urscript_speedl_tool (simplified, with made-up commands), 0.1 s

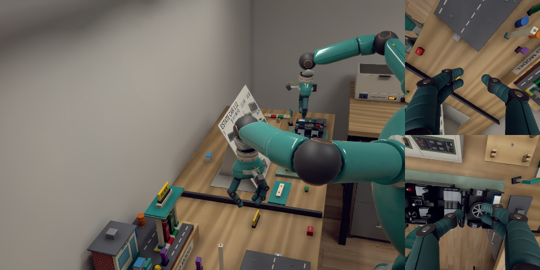R 406 750 1639, -1 100 3, 16 -3 99, 31, tips 0 -25 145, 12 24 146, -12 23 146. L 93 716 966, 1 100 0, -95 0 -31, 32, tips 0 25 146, 12 -24 146, -12 -24 147. Base. Camera 1688, -3 46 89, 100 6 0

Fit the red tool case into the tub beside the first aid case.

right: speedl(in_tool([0.019, -0.269, 0.017, 0.02, -0.03, -0.66]), a=5)
right: rq_move(192)
right: set_thumb([0.000, 0.000, 0.000])
right: set_index([0.000, 0.000, 0.000])
right: set_middle([0.000, 0.000, 0.000])
left: speedl(in_tool([-0.003, 0.008, -0.002, -0.03, 0.01, -0.02]), a=5)
left: rq_move(189)
left: set_thumb([0.000, 0.000, 0.000])
left: set_index([0.000, 0.000, 0.000])
left: set_middle([0.000, 0.000, 0.000])
set_base([0.000, 0.000, 0.00])
